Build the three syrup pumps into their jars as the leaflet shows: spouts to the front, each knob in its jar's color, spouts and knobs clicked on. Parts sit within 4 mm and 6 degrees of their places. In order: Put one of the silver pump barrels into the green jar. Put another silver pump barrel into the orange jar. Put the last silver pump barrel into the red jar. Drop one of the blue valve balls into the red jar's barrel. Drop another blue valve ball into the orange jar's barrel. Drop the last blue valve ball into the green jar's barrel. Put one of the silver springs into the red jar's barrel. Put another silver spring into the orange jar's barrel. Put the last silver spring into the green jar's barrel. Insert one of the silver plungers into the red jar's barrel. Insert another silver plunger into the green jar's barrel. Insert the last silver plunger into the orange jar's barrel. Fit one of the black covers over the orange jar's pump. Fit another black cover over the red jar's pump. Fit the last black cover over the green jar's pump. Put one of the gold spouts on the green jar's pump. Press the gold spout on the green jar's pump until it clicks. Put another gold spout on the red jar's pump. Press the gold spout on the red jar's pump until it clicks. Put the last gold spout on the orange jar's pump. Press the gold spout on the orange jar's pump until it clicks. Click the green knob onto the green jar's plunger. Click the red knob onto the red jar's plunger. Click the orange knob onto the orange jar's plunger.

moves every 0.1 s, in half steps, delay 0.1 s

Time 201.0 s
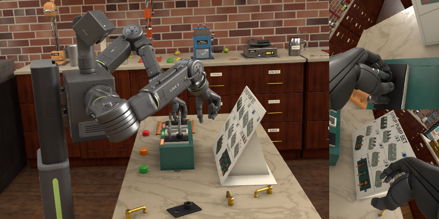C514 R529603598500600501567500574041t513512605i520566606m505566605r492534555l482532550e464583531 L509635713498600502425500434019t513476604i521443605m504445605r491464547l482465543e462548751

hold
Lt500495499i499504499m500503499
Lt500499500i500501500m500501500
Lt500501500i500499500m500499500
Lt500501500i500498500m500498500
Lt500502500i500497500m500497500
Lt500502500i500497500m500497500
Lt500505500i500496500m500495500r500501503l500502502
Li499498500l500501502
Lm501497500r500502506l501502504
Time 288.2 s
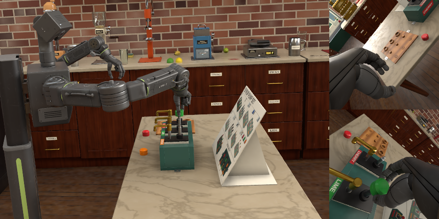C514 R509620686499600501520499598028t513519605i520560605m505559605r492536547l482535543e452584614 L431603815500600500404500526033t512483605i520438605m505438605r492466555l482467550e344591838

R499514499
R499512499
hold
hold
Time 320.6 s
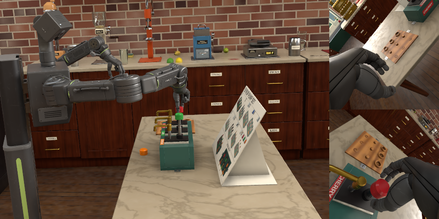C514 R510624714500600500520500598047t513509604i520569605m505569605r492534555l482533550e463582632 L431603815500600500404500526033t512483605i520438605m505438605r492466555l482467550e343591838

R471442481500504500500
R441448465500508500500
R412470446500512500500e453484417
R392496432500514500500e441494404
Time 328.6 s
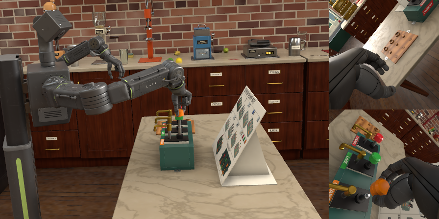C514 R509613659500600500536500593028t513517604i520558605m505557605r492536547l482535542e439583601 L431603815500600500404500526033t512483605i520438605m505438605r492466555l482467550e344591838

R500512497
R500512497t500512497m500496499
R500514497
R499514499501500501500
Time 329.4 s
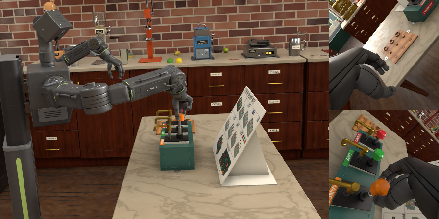C514 R509618658498600500536501593028t512518604i520558605m505558605r492536547l482535542e439583601 L431603815500600500404500526033t512483605i520438605m505438605r492466555l482467550e344591838

R499514499
R500512497500500503500
R499512499
R499512499
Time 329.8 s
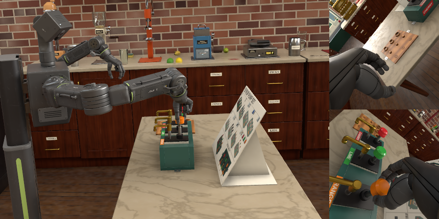C514 R509620658496600500536501593028t512518604i520558605m505558605r492536547l482535542e439583601 L431603815500600500404500526033t512483605i520438605m505438605r492466555l482467550e344591838

R499514499
R499514499
R497510500
hold
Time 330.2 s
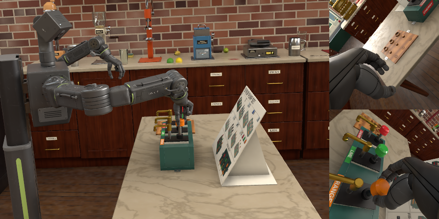C514 R509623658496600500536502593028t512518604i520558605m505558605r492536547l482535542e439584601 L431603815500600500404500526033t512483605i520438605m505438605r492466555l482467550e344591838

hold
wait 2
Rt502520495i499489497m500491497r500500501l500500501
R496502499t504531489i498483495m500486495
R494508500t504534487i498482494m499485494
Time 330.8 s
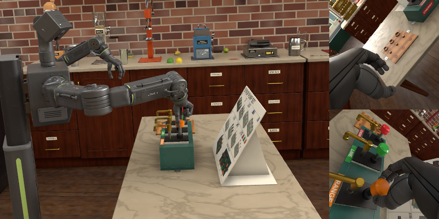C514 R509623658496600500536502593027t512518604i520558605m505557605r492536547l482535543e439584601 L431603815500600500404500526033t512483605i520438605m505438605r492466555l482467550e344591838

R494512500t504534486i497481493m499484493
R494514500t504534486r500501499
R496518499
R497522497500498500500
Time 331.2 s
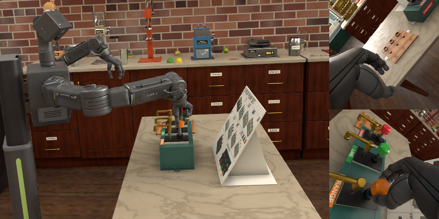C514 R508624658496600500536501593026t512519604i520557605m504557605r492536547l482535543e439585601 L431603815501600500404501526033t512483605i520438605m505438605r492466555l482467550e344591838

R499522499
hold
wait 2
R499514496
R497508497
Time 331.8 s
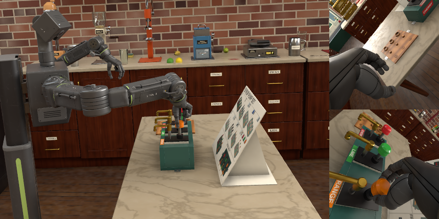C514 R508625658497600501536501593026t512518604i520557605m504556604r492537547l482535543e439585601 L431603815501600500404501526033t512483605i520438605m505438605r492466555l482467550e344591838

R497502497
R497498497
R497498497
hold
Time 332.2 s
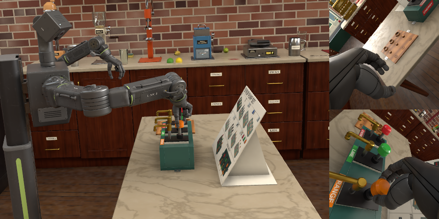C514 R508624658496600500536501593026t512518604i520557605m504556604r492537547l482535543e439585601 L431603815500600500404500526033t512483605i520438605m505438605r492466555l482467550e344591838

hold
R494500500
hold
R494500500
hold
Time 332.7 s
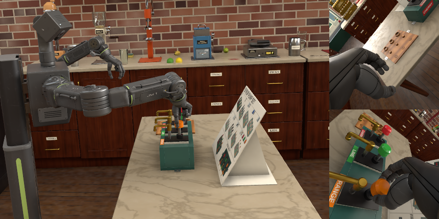C514 R508624658496600500536501593026t512518604i520557605m504556604r492537547l482535543e438585601 L431603815500600500404500526033t512483605i520438605m505438605r492466555l482467550e344591838

hold
hold
Rt502519495i499490498m501492497
Rt500500499i500499500m500499500
Rt500499500i500501500m500501500
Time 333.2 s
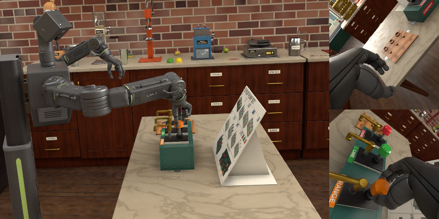C514 R508624658496600500536501593026t512518604i520557605m504556604r492537547l482535543e438585601 L431603815500600500404500526033t512483605i520438605m505438605r492466555l482467550e344591838

Rt500499500i500501500m499501500
Rt500499500i500502500m500502500
Rt500498500i500503500m500503500
Rt500493500i500509500m500510500r500498502l500499502
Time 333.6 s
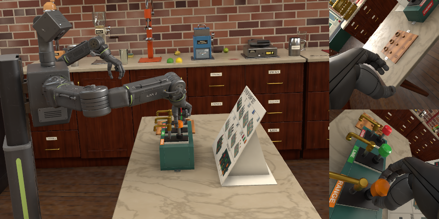C514 R508624658496600500536501593031t512515604i520559605m504558605r492537547l482535543e438585601 L431603815500600500404500526033t512483605i520438605m505438605r492466555l482467550e344591838

Rt500493500i500510500m501510500r500499503l500499503
Rt500496500i500507500r500498505l501498504
Rr500500504l500500503
Rr500500502l500500502
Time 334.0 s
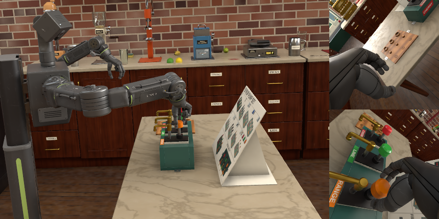C514 R508624658496600500536501593047t512509604i520569605m505568605r492535550l482534546e438585601 L431603815500600500404500526033t512483605i520438605m505438605r492466555l482467550e344591838

Rr500500502
Rl500500501
Rr500500502
Rr500499502l501499502
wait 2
R497478500
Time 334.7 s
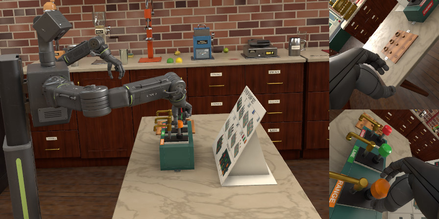C514 R508624658496600500536501593048t512509604i520569605m505569605r492534555l482533550e438585601 L431603815500600500404500526033t512483605i520438605m505438605r492466555l482467550e344591838

R499458504
R499438528
R500434558
R501452593500502497500e542474538
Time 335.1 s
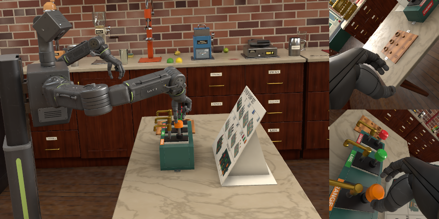C514 R508618660496600500536501593048t512509604i520569605m505569605r492534555l482533550e439584601 L431603815500600500404500526033t512483605i520438605m505438605r492466555l482467550e344591838

R502472617e549474548
R502490632e554478556
R500498636500500497500e555480563
R500500639501500496500e557482570
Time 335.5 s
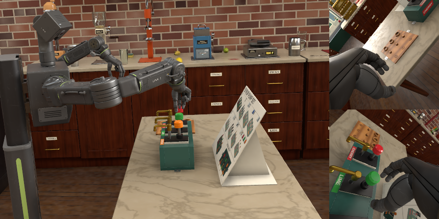C514 R509613682497600500536501593048t512509604i520569605m505569605r492534555l482533550e449579611 L431603815500600500404500526033t512483605i520438605m505438605r492466555l482467550e344591838

R502500637e555482577
R500500633501500496500e554486582
R501500624e548482584
R500502603501502496500e537488570
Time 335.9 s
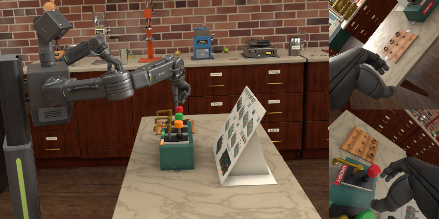C514 R510613704499600500536501593048t512509604i520569605m505569605r492534555l482533550e458576624 L431603815500600500404500526033t512483605i520438605m505438605r492466555l482467550e344591838

R499502576
R499500542
R498500518
hold
